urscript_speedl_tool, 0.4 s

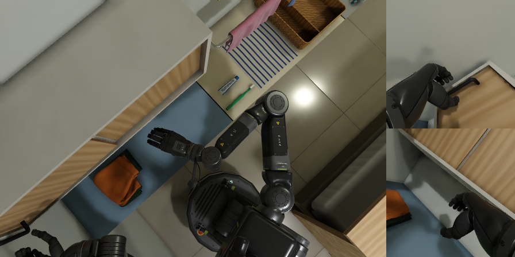R -126 956 61, -55 81 22, -75 -59 30, 63, tips 15 8 125, 21 86 125, 4 86 126, -13 87 122, -27 89 109. L -437 709 -225, -83 2 55, 55 -1 83, 46, tips 15 -16 124, 21 -78 125, 4 -78 126, -13 -78 122, -28 -80 109. Base. Camera 1179, 0 99 12, 100 0 0

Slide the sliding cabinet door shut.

speedl(in_tool([0.000, 0.000, 0.000, 0.00, 0.00, 0.00]), a=5) # right
rq_move(51) # right
set_thumb([0.000, -0.014, 0.000]) # right
set_index([0.000, 0.014, 0.000]) # right
set_middle([0.000, 0.014, 0.000]) # right
set_ring([0.000, 0.014, 0.000]) # right
set_little([-0.001, 0.012, -0.005]) # right
speedl(in_tool([-0.019, 0.016, -0.046, -0.11, -0.11, 0.00]), a=5) # left
rq_move(97) # left
set_thumb([0.001, 0.015, 0.000]) # left
set_index([0.000, -0.014, 0.000]) # left
set_middle([0.000, -0.013, 0.000]) # left
set_ring([0.000, -0.014, 0.000]) # left
set_little([0.001, -0.011, 0.000]) # left
set_base([0.000, 0.000, 0.000])
